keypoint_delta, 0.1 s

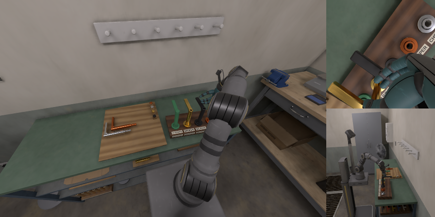R 236 448 494, -88 46 5, 47 88 6, 30, tips 13 18 105, 18 60 106, 4 61 105. Base. Camera 688, 0 73 68, 100 0 0

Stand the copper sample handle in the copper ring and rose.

R436455512513532502519518505t500500500i500501500m500500500 B500500500
